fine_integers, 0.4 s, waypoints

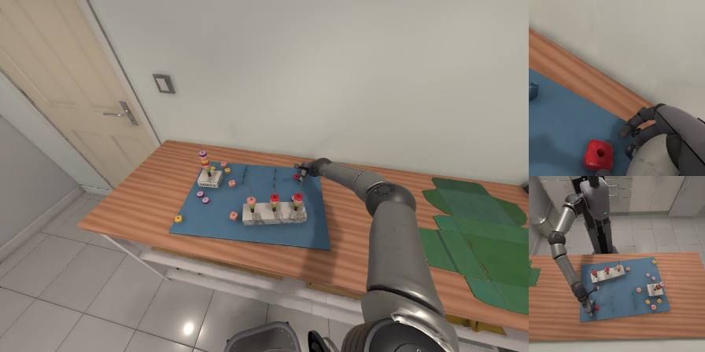R 673 -317 27, 16 34 -93, 89 -45 -1, 26, tips 14 13 91, 14 66 92, 6 37 62, -8 34 55. Base. Camera 130 -21 635, 68 -16 -72, -23 -97 0
67294,-31692,2725,-24639,-15220,-4775,2592,1354,1285,9065,1358,6589,9171,556,3685,6247,-822,3404,5519,0,0,0

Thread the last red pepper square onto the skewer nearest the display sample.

67477,-31193,1856,-24777,-15177,-4770,2606,1355,1304,9084,1359,6603,9176,557,3688,6220,-820,3404,5453,-4,-6,0
